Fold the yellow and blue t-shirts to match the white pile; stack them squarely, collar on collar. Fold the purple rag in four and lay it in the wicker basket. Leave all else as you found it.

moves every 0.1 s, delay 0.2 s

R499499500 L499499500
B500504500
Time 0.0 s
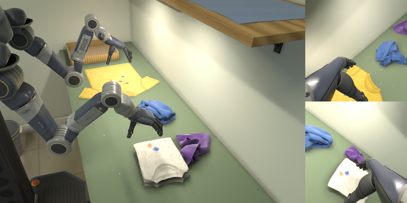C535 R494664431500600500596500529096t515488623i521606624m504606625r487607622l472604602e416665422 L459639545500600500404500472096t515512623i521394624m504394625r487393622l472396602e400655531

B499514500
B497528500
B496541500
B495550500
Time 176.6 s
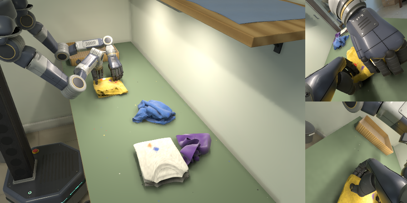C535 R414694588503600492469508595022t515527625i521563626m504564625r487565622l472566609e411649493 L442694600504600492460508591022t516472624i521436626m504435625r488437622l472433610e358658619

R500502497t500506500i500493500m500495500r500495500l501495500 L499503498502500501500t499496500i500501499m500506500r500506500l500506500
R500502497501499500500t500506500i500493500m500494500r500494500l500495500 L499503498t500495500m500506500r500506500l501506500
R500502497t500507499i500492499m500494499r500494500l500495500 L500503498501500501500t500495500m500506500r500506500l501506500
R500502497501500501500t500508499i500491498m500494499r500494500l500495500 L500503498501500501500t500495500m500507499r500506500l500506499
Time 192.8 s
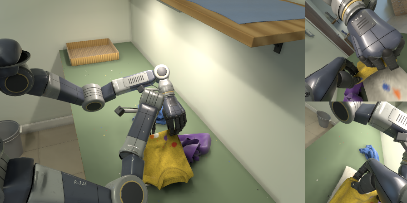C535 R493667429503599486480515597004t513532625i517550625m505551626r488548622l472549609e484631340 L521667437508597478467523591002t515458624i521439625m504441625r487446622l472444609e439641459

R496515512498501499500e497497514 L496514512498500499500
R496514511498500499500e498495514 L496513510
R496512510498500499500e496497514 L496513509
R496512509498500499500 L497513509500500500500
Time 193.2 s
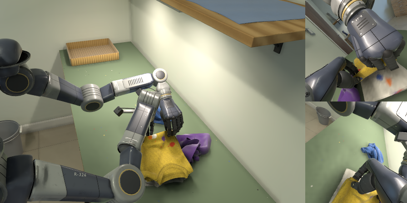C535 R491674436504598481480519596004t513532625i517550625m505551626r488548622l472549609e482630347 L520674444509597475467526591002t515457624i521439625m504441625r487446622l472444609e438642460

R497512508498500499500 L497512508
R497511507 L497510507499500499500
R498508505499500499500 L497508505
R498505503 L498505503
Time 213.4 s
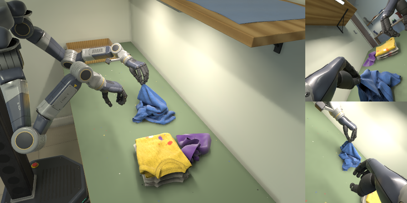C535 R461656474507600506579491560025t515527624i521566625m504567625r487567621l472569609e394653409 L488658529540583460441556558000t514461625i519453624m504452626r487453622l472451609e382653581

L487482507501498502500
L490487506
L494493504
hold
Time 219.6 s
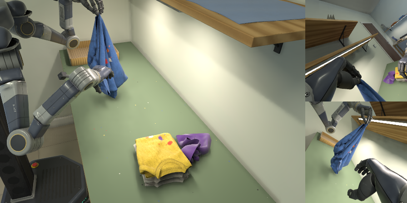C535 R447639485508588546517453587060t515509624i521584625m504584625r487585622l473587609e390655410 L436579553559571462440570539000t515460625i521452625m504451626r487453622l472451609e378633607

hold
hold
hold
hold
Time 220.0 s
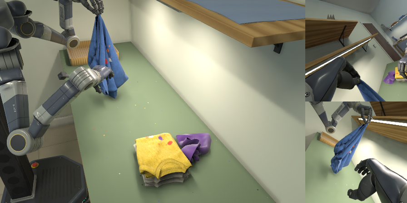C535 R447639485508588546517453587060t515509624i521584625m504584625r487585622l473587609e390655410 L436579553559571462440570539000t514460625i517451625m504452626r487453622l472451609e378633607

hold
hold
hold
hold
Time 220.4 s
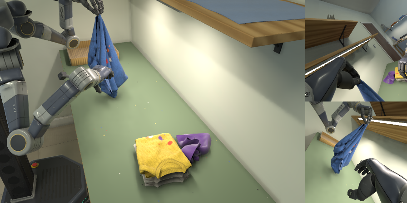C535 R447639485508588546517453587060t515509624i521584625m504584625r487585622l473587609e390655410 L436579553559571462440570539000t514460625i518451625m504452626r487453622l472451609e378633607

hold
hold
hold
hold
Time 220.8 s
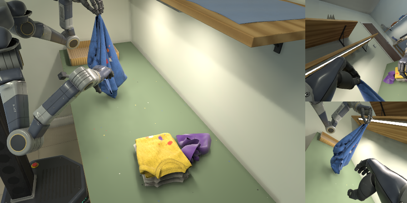C535 R447639485508588546517453587060t515509624i521584625m504584625r487585622l473587609e390655410 L436579553559571462440570539000t514460625i518451625m504452626r487453622l472451609e378633607

hold
hold
hold
R500498500502502502500t500507500i500493500m500493500r500493500l500494500 L500500498500499499500
R501497501504503505500t500513500i500488500m500488500r500488500l500488500 L502500495500498499500
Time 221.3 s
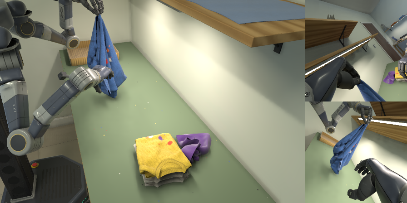C535 R447639485508588546517453587060t515509624i521584625m504584625r487585622l473587609e390655410 L436579553559571462440570539000t514460625i518451625m504452626r487453622l472451609e378633607

R503495501505505509500t500503500i500499500m500499500r500494500l500494500 L505499493500498500500
R504494501507507511500t501508499i500497500m500499499r500495500l500495500 L507499491500497500500
R504494501508508512500t500503500i500496500m500496500r500497500l500497500 L507499490500496500500
R504494502508508512500i500495500m500495500 L506499490500496500500e505495500
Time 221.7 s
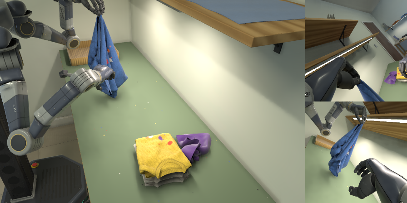C535 R448637486502585553530449581046t515517624i521578625m504579625r487576622l473578609e389656411 L439579550561571464439570537000t514460625i518451625m504452626r487453622l472451609e380632606

R504493502508507512500t500502500i500496500m500495500 L506499491500497499500
R503494502508507512500t500505500i500498500m500499500 L506499491500497499500
R503494502507508512500t501512498i500494499m500498499 L507500490500496500500
R504494501507508512500t500502500i500499500m500499500 L507499490500496500500
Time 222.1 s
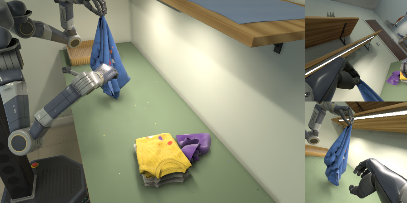C535 R450634487493577563548447570035t515522624i521572625m504573625r487573622l473574609e388658413 L442579546563571467438571534000t514460625i518451625m504452626r487453622l472451609e383630605

R504494501508508512500t500496500i500501500e495503502 L506499490500497500500
R503494501508508511500 L506499491500497499500
R503494502508507511500 L506499491500496499500
R503494502508507512500 L506499491500496500500
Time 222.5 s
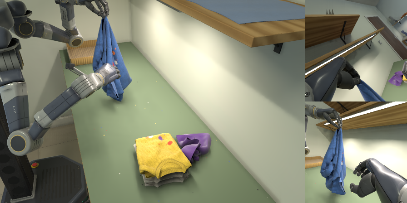C535 R452631488488567573566450557033t515523624i521571625m504572625r487573622l473574609e386659415 L446579541564571471436571530000t514460625i518451625m504452626r487453622l472451609e386628603

R503495502508508512500 L507500491500497500500
R503495502508508512500 L507500491500497500500
R503494502507507512500 L506499490500496500500
R503494502507507512500 L506499490500496499500
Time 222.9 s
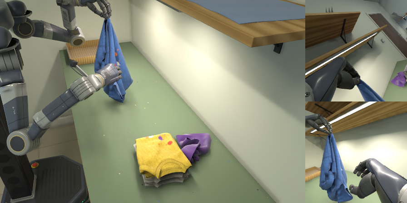C535 R454628489485555583580458542035t515522624i521571625m504572625r487573622l473574609e384662418 L450579537566571474434570527000t514460625i518451625m504452626r487453622l472451609e390626601

R502495502508508512500 L507499490500497499500
R502494502508508512500 L507499491500497500500
R503494502507508512500 L506499491500496500500
R503494502507508512500e496502502 L506500491500496500500e507494495
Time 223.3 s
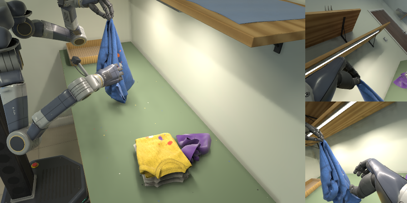C535 R456625490486541590591470528035t515522624i521571625m504572625r487573622l473574609e382664420 L453579533567571478433571523000t514460625i518451625m504452626r487453622l472451609e394623598

R502495502508507512500e496502503 L507499491500497500500e506494495
R502495502508507512500 L507499491500497499500e507495493
R502494502508508512500 L506499491500496499500
R502494502507508511500 L506499491500496500500
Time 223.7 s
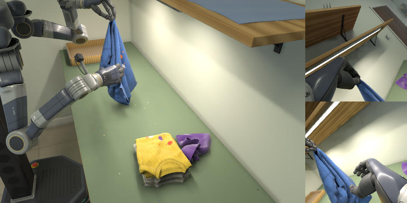C535 R457623491490528596598486514035t515522624i521571625m504572625r487573622l473574609e380665422 L457579529568571481432571519000t514460625i518451625m504452626r487453622l472451609e397620595

R501496502506506509500 L505499493
R501497502504504507500 L503500495500498500500
R500498501502502503500
L499499499
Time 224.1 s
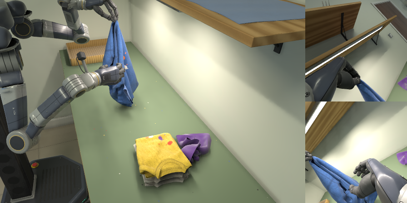C535 R459621492496518598600500504035t515522624i521571625m504572625r487573622l473574609e379666424 L460579526569571485431570516000t514460625i518451625m504452626r487453622l472451609e400618592

R498499500500500500500
hold
hold
hold
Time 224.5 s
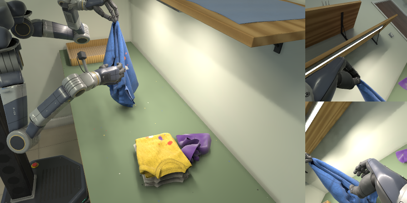C535 R459620492497517598600500503035t515522624i521571625m504572625r487573622l473574609e379666425 L460579526569571485431571516000t514460625i518451625m504452626r487453622l472451609e401618591

hold
hold
hold
hold
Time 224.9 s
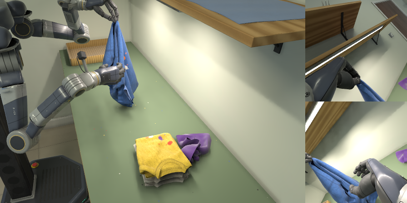C535 R459620492497517598600500504035t515522624i521571625m504572625r487573622l473574609e379666425 L460579526569571485431571516000t514460625i518451625m504452626r487453622l472451609e401618591

hold
hold
hold
hold
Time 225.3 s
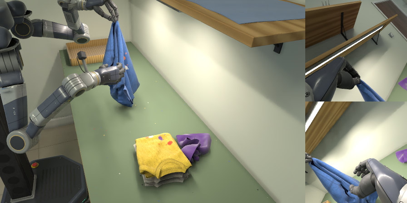C535 R459620492497517598600500504035t515522624i521571625m504572625r487573622l473574609e379666425 L460579526569571485431571516000t514460625i518451625m504452626r487453622l472451609e401618591

hold
hold
hold
hold
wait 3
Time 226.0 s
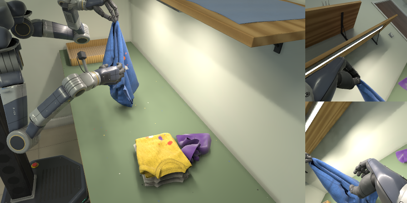C535 R459620492497517598600500504035t515522624i521571625m504572625r487573622l473574609e379666425 L460579526569571485431571516000t514460625i518451625m504452626r487453622l472451609e401618591

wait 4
R499499501m500499500r500499500
R499500504499501500500t500504500i500496500m500495500r500495500l500496500 L498499500500499500500
R499501506498503500500 L498499500500498500500
R498501510498504500500t500504500m500495500r500495500l500496500 L498499500500496500500
R498500513497505500500t500503500i500497500l500496500 L498499500500495499500
R498500514496506500500t500501500i500499500m500499500 L498499499500495499500
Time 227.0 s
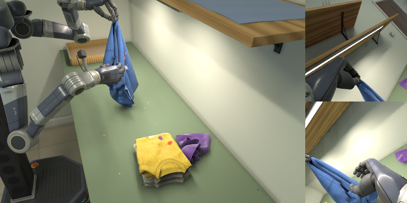C535 R459621495500520598600500500027t515526624i521568625m504567625r487568622l472571609e379667426 L460579526569571487430570514000t514460625i518451625m504452626r487453622l472451609e401617590

R498501514496506500500t500507498i500496499m500498499 L499500500500494500500
R498501514497506501500t500501500i499500500m500499500 L499499500500494500500
R498500514497506500500t500506499i500497500m500498500e508498500 L499499499500495500500
R499501514496506500500t501511497i500495499m500497499e509498500 L498499499500495500500
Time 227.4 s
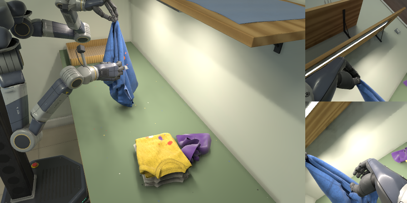C535 R459622501509525596600501491020t515530623i521565625m504565625r487566622l472568609e381667428 L460579526571570493430571508000t514460625i518451625m504452626r487453622l472451609e403616588

R499501513496506500500t500500501i501500500m499500500e510499503 L498499500500495500500
R498500510497505500500t499495502i500502501m500502501 L499500500500496500500
R498499507498503500500m500503501 L499500500500497500500
R499499504 L498499499500498500500
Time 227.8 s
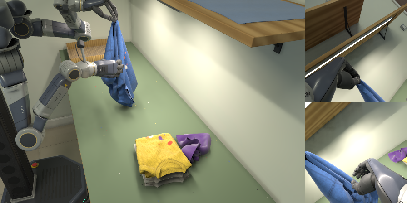C535 R459622506517530594598500482017t515532624i521564625m504564625r487566622l472568609e385666429 L460579526571571498429571503000t514460625i518451625m504452626r487453622l472451609e405614586

hold
hold
hold
L499499501
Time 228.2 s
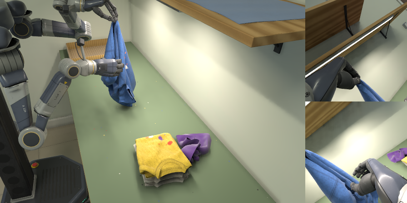C535 R460622507518531593598500481022t515529625i521565626m504566625r487566622l472568609e386666429 L460579526571571499429571501000t514460625i518451625m504451626r487453622l472451609e405613585

hold
hold
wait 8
R498501502500502500500
R497503504500503500500
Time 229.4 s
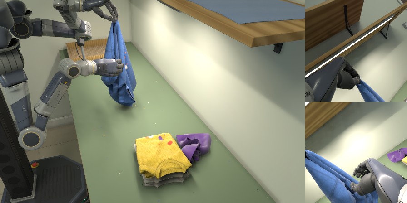C535 R460622507518531593598500481022t515529625i521565626m504566625r487566622l472568609e386666429 L460579526571571499429571501000t514460625i518451625m504451626r487453622l472451609e405613585

R496504507500504500500
R496505509500505500500
R495506509500505500500
R496505509500505500500
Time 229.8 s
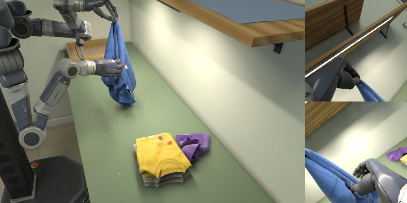C535 R459624509522531592597500476022t515529625i521565626m504566625r487566622l472568609e383668433 L460579526571571499429571501000t514460625i518451625m504451626r487453622l472451609e405613585

R497504509500504499500
R499505509500503500500
R501504509500503500500
R502503509500503500500
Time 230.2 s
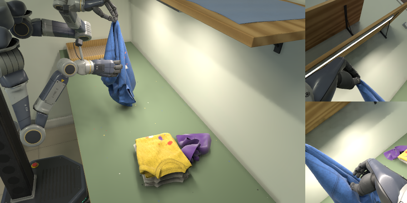C535 R458626514529531591595500470022t515529625i521565626m504566625r487566622l472568609e381670438 L460579526571571499429571501000t514460625i518451625m504451626r487453622l472451609e405613585

R502502507500502500500
R502502505
R501500503500501500500
hold
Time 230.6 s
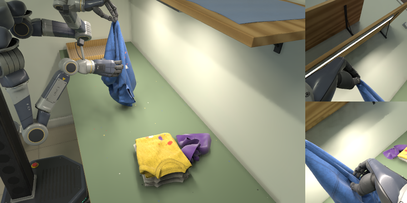C535 R460628517532531590594500467022t515529625i521565626m504566625r487566622l472568609e383670439 L460579526571571499429571501000t514460625i518451625m504452626r487453622l472451609e405613585

hold
hold
hold
hold
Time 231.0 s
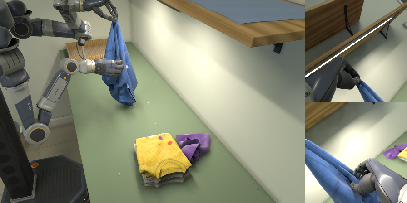C535 R460628518532531589594500466022t515529625i521565626m504566625r487566622l472568609e384669439 L460579526571571499429571501000t514460625i518451625m504452626r487453622l472451609e405613585

R499500499
hold
hold
hold
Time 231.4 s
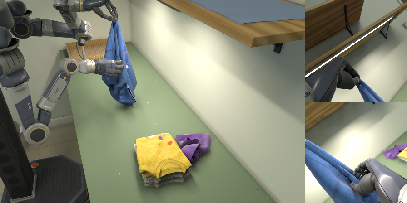C535 R460628517532531589594501466022t515529625i521565626m504566625r487566622l472568609e383669439 L460579526571571499429571501000t514460625i518451625m504452626r487453622l472451609e405613585

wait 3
R499499502
R500498504
R501498505
R501499505
R500499503
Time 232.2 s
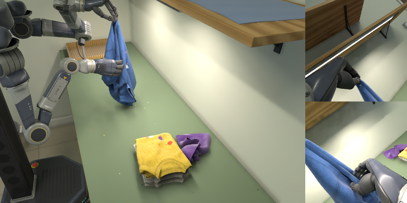C535 R460628519532531589594500466022t515529625i521565626m504566625r487566622l472568609e386669438 L460579526571571499429571501000t514460625i518451625m504452626r487453622l472451609e405613585

hold
hold
hold
hold
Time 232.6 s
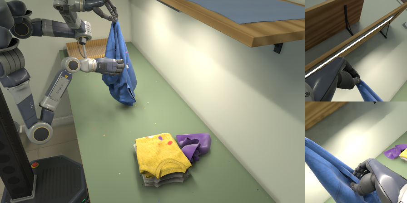C535 R461628520532531589594500466022t515529625i521565626m504566625r487566622l472568609e387668438 L460579526571571499429571501000t514460625i518451625m504451626r487453622l472451609e405613585

hold
Rt500506500i500495500m500496500r500496500l500495500
Ri500494500m500495500r500495500
Rt500506500i500494500m500495500r500495500l500494500
Rt500506500i500494500m500495500r500495500l500494500
Rt500505500i500494500m500495500r500495500l500494500
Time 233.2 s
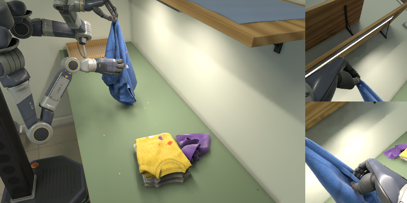C535 R461628520532531589594500466013t515534625i521560626m504562625r487562622l472563609e387668438 L460579526571571499429571501000t514460625i518451625m504452626r487453622l472451609e405613585

Rt500505500i500493500m500495500r500495500l500494500
Rt500506500i500493500m500495500r500495500l500494500
Rt500506500i500493499m500494500r500495500l500494500
Rt500507499i500493498m500494500r500494500l501494500
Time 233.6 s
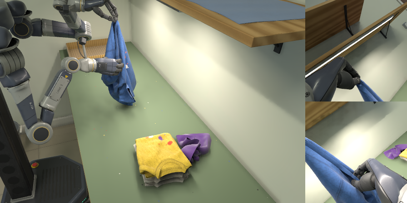C535 R461628520532531589594500466001t515539625i521554626m504556626r487556622l472556610e387668438 L460579526571571499429571501000t514460625i518451625m504452626r487453622l472451609e405613585

Rt500504499i499495499m500494500r500494500
Rt501506498i499495498m500498499r500495500
Rt502512496i499492497m500498498
Rt502518494i499491496m500497497
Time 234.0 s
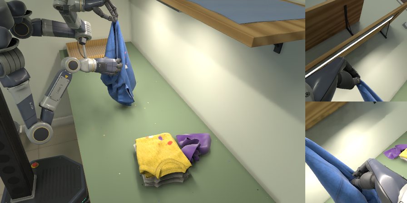C535 R461628520532531589594500466000t514539626i521552626m504551627r487549622l473549610e387668438 L460579526571571499429571501000t514460625i518451625m504452626r487453622l472451609e405613585

Rt503520494i499490497
hold
Rt503519494m501496498
hold
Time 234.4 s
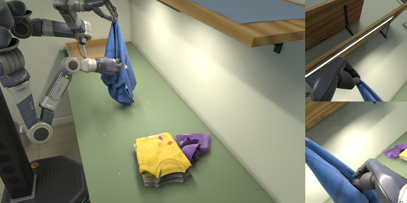C535 R461628520532531589594500466000t513540626i522551626m503551625r487547622l473549610e387668438 L460579526571571499429571501000t514460625i518451625m504452626r487453622l472451609e405613585

hold
hold
hold
hold
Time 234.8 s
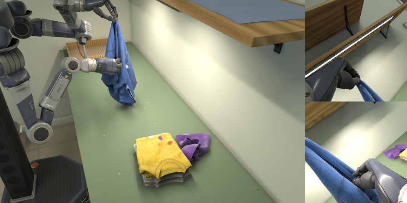C535 R461628520532531589594500466000t514541625i522551626m504552626r487547622l473549610e387668438 L460579526571571499429571501000t514460625i518451625m504452626r487453622l472451609e405613585

hold
hold
hold
hold
hold
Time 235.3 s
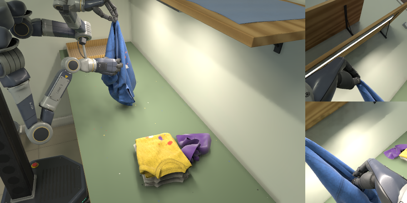C535 R461628520532531589594500466000t514541625i522551626m504552626r487547622l473549610e387668438 L460579526571571499429571501000t514460625i518451625m504452626r487453622l472451609e405613585

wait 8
R500497495499498499500 L498499501
R501495489497496498500t503520492i498488495m500494497e505496488 L497500501499501500500t503480492
R502491483495494497500t503521492 L497500502499502501500
R503488479494493497500i497488495 L496500503499502501500
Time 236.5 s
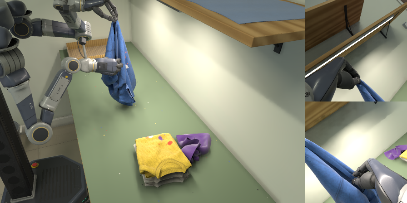C535 R461627517530532590595499469000t514542625i523551626m504552626r487547622l473549610e388668436 L460579526571571498429571501000t514460625i518451625m504452626r487453622l472451609e405613586

R503487479494492497500 L496500504499502501500i502511496
R502486480493491497500 L496500504499503501500
R502484481493491496500 L496501504499503501500
R502484484493492496500 L496502505498502501500
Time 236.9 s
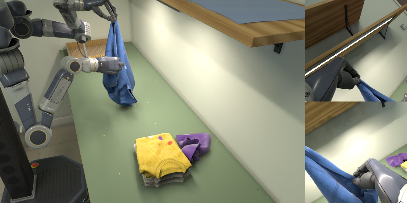C535 R463622508521540589598492481000t512543625i521551626m503552626r487547622l473549610e394662425 L459579527569572495428569503000t514460625i520452625m504451626r487453622l472451609e404615588

R502483485492493495500e518476474 L496501506498503502500
R502482486491494494500e518474475 L496501506498503502500
R501480487490496492500e517474479 L496503507497503502500t503481493
R501479488489496491500 L495504507497504503500
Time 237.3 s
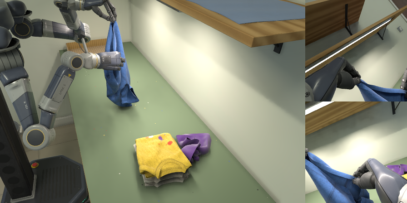C535 R464615501515550585598482493000t512543625i521551626m503552626r487547622l473549610e401652414 L457580530567574490426568504000t514460625i520452625m504451626r487453622l472451609e402618590

R500478489488496491500 L495504508497504503500
R500478490488497491500 L496504509496504503500
R500477491489497491500 L496505508496504503500e491509508
R500476493489496490500 L496505507497504503500
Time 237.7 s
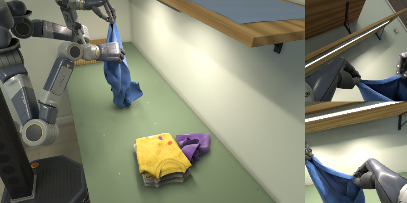C535 R465606495518562576595469503000t512543625i521551626m503552626r487547622l473549610e408640406 L456582533563576482424564505000t514460625i520452625m504451626r487453622l472451609e399622592

R499476496489496490500 L496505506496504503500
R498476499490497490500 L496505505495504504500
R497476501491499489500e512472494 L497506503493504506500
R497477502492499487500 L497506503491504507500
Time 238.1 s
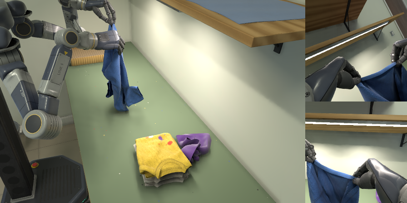C535 R465596493524571566589456514000t512543625i520551626m503552626r487547622l473549610e415627402 L455585535557578473421560506000t514460625i520452625m504451626r487453622l472451609e395626594

R497476503492499487500 L497506503490504508500
R497476503492500487500 L496506503490504508500
R496476504492500487500 L496507503490504508500
R496476506493499488500 L497507502491503508500
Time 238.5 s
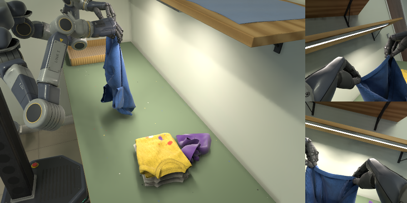C535 R465585493538573556579442522000t512543625i520551626m503552626r487547622l473549610e419616400 L453588535546579458414551503000t514460625i520452625m504451626r487453622l472451609e394630594

R496480505494499490500e506479502 L497506501493503506500
R496486504496500493500e503484499 L497504501495502504500
R497493502498500496500e502493501 L498502501497501502500
R498498501
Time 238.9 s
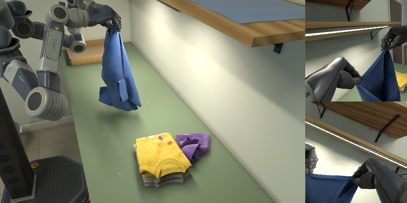C535 R464577495548572550569434528000t512543625i520551626m503552626r487547622l473549610e422607401 L452591535536577448410543502000t514459625i520452625m504451626r487453622l472451609e392633593

hold
R499499500
hold
hold
